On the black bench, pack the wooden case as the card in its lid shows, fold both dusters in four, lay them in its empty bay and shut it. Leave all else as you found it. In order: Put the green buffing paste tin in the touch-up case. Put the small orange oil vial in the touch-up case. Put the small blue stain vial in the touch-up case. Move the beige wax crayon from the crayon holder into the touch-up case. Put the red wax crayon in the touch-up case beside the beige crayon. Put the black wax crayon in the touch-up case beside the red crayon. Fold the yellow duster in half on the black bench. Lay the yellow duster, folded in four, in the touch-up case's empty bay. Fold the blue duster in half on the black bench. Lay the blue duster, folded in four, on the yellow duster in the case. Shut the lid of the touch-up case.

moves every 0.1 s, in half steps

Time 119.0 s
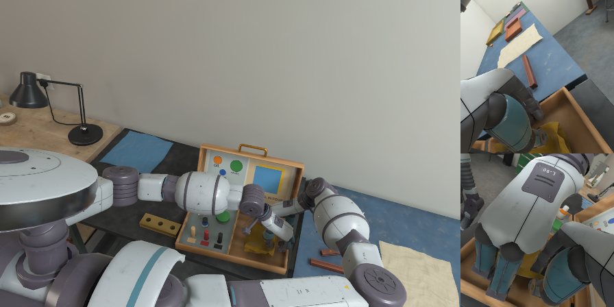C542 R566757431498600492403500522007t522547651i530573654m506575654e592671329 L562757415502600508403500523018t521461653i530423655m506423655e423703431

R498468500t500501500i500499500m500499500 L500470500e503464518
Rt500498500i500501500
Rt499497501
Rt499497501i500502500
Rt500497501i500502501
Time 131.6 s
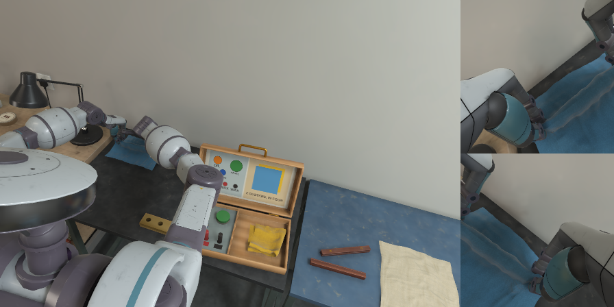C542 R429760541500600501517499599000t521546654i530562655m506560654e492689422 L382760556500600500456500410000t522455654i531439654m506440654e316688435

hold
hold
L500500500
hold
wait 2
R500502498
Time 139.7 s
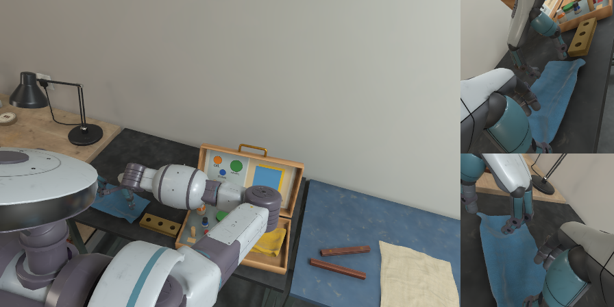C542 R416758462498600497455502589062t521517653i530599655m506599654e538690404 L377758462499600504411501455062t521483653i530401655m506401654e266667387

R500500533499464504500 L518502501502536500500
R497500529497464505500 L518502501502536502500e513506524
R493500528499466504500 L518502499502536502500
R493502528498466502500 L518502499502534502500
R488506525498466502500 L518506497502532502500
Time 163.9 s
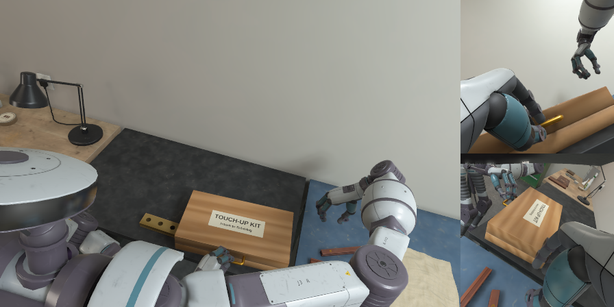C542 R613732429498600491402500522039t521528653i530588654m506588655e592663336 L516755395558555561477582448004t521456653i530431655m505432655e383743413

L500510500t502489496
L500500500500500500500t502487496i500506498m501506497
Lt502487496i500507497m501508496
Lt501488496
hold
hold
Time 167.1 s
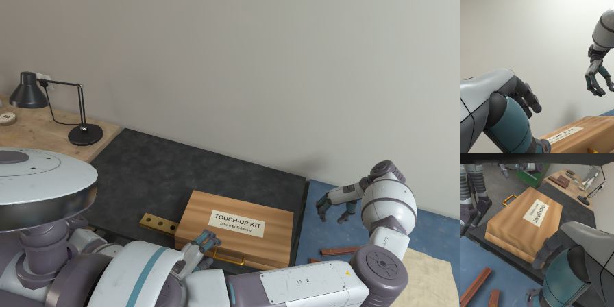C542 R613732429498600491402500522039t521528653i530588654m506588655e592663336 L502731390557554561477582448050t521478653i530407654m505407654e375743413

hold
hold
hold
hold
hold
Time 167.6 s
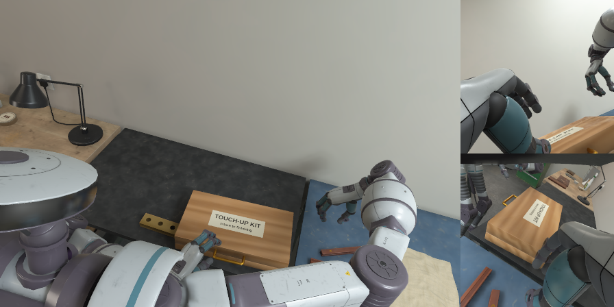C542 R613732429498600491402500522039t521528653i530588654m506588655e592663336 L502731390557554561477582448050t521478653i530407654m505407654e375743413

done
